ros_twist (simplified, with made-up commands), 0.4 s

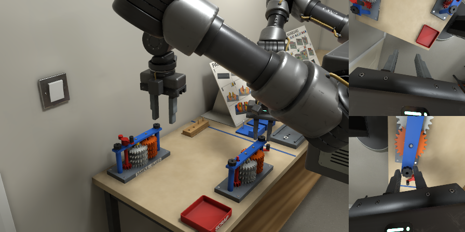R 366 -104 926, 0 0 -100, 93 36 0, 30. L 487 253 1098, 0 0 -100, -98 -18 0, 41. Base. Camera -69 867 1487, 58 -69 -42, -77 -64 -2

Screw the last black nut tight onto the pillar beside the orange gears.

right_twist: {linear: {x: 0.000, y: 0.000, z: 0.001}, angular: {x: 0.00, y: 0.00, z: 0.83}}
right_gripper: {position: 0.000}
left_twist: {linear: {x: 0.000, y: 0.000, z: 0.000}, angular: {x: 0.00, y: 0.00, z: 0.00}}
left_gripper: {position: 0.042}
cmd_vel: {linear: {x: 0.000, y: 0.000}, angular: {z: 0.000}}
